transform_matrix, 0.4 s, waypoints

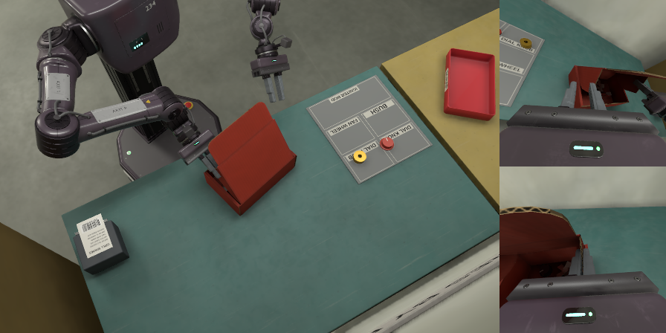R 558 -119 940, 90 -4 -43, -6 -100 -4, 2. L 514 167 980, 74 -42 -53, -23 -89 39, 24. Base. Camera 989 -393 2078, -31 28 -91, 70 71 -2
right matrix: 0.425 -0.058 0.903 0.558 -0.059 -0.998 -0.036 -0.119 0.903 -0.037 -0.427 0.940; gripper: 0.002
left matrix: 0.638 -0.228 0.736 0.514 0.165 -0.893 -0.419 0.167 0.753 0.389 -0.532 0.980; gripper: 0.024
base: 0.000 0.000 0.000

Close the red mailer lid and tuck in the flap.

right matrix: 0.421 -0.057 0.905 0.558 -0.063 -0.997 -0.034 -0.119 0.905 -0.043 -0.423 0.940; gripper: 0.000
left matrix: 0.747 -0.031 0.664 0.511 0.372 -0.808 -0.456 0.170 0.551 0.588 -0.593 1.000
